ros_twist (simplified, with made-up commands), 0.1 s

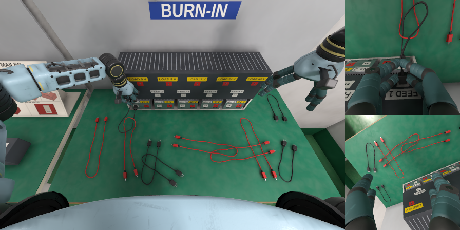R 393 -350 349, 0 0 -100, 42 91 0, 112, tips 19 -66 131, 19 66 131, -19 66 131, -19 -66 131. L 549 213 140, 13 -1 -99, 6 100 0, 0, tips 19 1 128, 19 -8 130, -19 -14 130, -19 14 130. Base. Head 0 57. Camera 123 0 651, 55 0 -84, 0 -100 0

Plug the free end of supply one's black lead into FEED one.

right_twist: {linear: {x: 0.000, y: 0.000, z: 0.000}, angular: {x: 0.00, y: 0.00, z: 0.00}}
right_gripper: {position: 0.112}
right_thumb: {thumb_x: 0.000, thumb_y: 0.000, thumb_z: 0.000}
right_index: {index_x: 0.000, index_y: 0.000, index_z: 0.000}
right_middle: {middle_x: 0.000, middle_y: 0.000, middle_z: 0.000}
right_ring: {ring_x: 0.000, ring_y: 0.000, ring_z: 0.000}
left_twist: {linear: {x: 0.000, y: 0.000, z: 0.000}, angular: {x: 0.00, y: 0.00, z: 0.00}}
left_gripper: {position: 0.021}
left_thumb: {thumb_x: 0.000, thumb_y: 0.121, thumb_z: 0.031}
left_index: {index_x: 0.000, index_y: -0.157, index_z: 0.053}
left_middle: {middle_x: 0.000, middle_y: -0.142, middle_z: 0.056}
left_ring: {ring_x: 0.000, ring_y: 0.142, ring_z: 0.055}
cmd_vel: {linear: {x: 0.000, y: 0.000}, angular: {z: 0.00}}
head: {pan: 0.00, tilt: 0.00}
